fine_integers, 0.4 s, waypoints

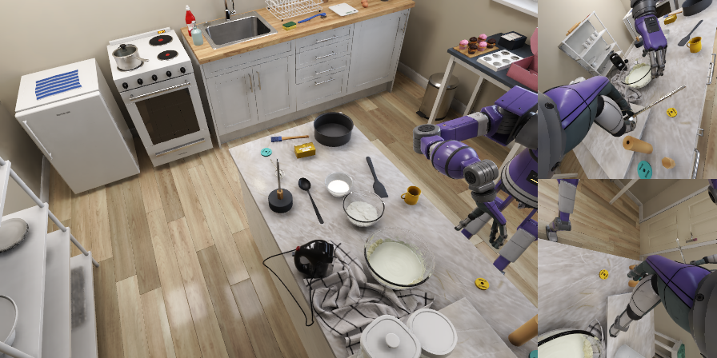R 479 20 236, 49 7 -87, -56 79 -25, 96, tips 15 -12 123, 21 104 125, 4 106 125, -13 107 122. L 466 245 303, 3 -2 -100, -61 79 -3, 14, tips 15 -31 123, 20 -56 125, 4 -64 124, -13 -57 121. Base. Camera 1323 168 1209, -34 -58 -73, -82 57 -7
47922,1993,23610,-8679,24886,-1383,9600,1463,-1235,12292,2104,10396,12482,367,10584,12545,-1271,10680,12201,46566,24490,30271,-9998,29552,-394,1367,1463,-3140,12346,2002,-5602,12542,420,-6412,12358,-1282,-5710,12129,0,0,0

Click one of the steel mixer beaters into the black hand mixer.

47952,1923,23630,-8665,24835,-1336,9600,1467,-1240,12310,2104,10582,12480,376,10579,12534,-1276,10676,12205,47039,27001,32270,-9424,29994,-74,0,1678,-4913,11738,1969,-4206,12015,418,-6348,12334,-1239,-5410,11999,-1,0,0
